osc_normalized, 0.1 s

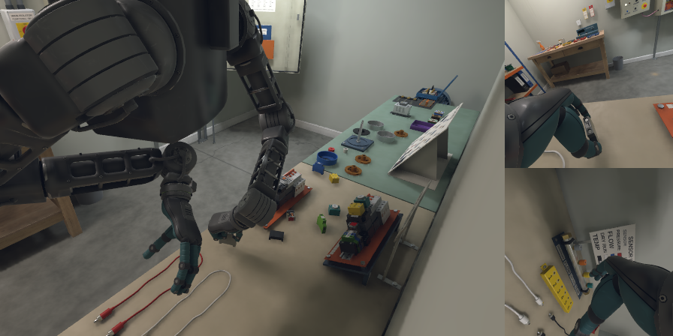R 34 -193 213, -34 -61 -72, 89 -45 -4, 96, tips 15 -12 123, 21 106 124, 4 106 125, -13 107 122. L 69 77 59, 0 26 -97, 100 -2 0, 30, tips 15 -15 124, 16 -75 125, 6 -43 66, -10 -41 58. Base. Camera 284 -536 687, -19 84 -51, 97 24 2

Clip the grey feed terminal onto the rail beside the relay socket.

[0.000, 0.000, 0.000, 0.000, 0.000, 0.000, -1.00, 0.000, 0.000, 0.000, 0.000, 0.000, 0.000, 0.000, 0.000, 0.000, 0.000, 0.000, 0.000, 0.082, 0.066, 0.030, -0.009, -0.002, -0.061, 0.69, 0.000, 0.000, 0.000, 0.000, 0.000, 0.000, 0.000, 0.000, 0.000, 0.000, 0.000, 0.000, 0.000, 0.000, 0.000]
